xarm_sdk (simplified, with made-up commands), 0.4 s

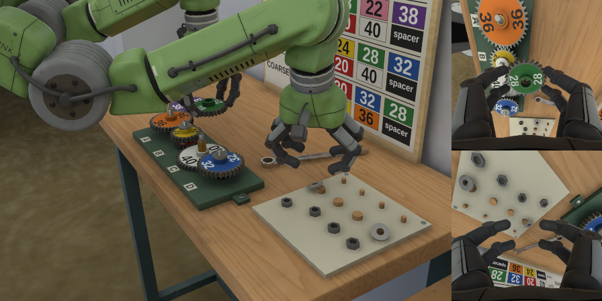R 508 -335 85, 18 17 -97, -66 75 1, 42, tips 19 -32 134, 18 26 131, -18 27 131, -18 -27 131. L 468 -49 101, 1 1 -100, 100 6 1, 57, tips 19 35 146, 18 -38 146, -18 -38 146, -18 35 146. Base. Camera 92 -864 466, 39 79 -47, 88 -47 -7
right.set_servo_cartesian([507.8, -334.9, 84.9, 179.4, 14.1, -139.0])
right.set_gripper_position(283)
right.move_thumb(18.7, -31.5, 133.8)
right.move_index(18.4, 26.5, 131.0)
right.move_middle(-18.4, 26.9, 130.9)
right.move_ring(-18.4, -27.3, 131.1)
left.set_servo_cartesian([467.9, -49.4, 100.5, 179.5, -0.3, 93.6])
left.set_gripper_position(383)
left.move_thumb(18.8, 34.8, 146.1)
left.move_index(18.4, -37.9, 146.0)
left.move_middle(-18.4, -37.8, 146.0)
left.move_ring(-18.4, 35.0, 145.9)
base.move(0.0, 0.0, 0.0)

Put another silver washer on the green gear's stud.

right.set_servo_cartesian([537.3, -428.3, 63.3, 179.9, 18.2, -126.4])
right.set_gripper_position(242)
right.move_thumb(18.8, -25.8, 130.8)
right.move_index(18.4, 25.7, 130.0)
right.move_middle(-18.4, 25.1, 131.0)
right.move_ring(-18.4, -25.9, 130.1)
left.set_servo_cartesian([418.2, -109.4, 85.9, 180.0, -0.1, 96.2])
left.set_gripper_position(282)
left.move_thumb(18.7, 9.9, 139.0)
left.move_index(18.4, -0.9, 135.1)
left.move_middle(-18.4, -0.9, 134.9)
left.move_ring(-18.4, 0.0, 134.9)
base.move(-0.1, 0.0, 0.0)
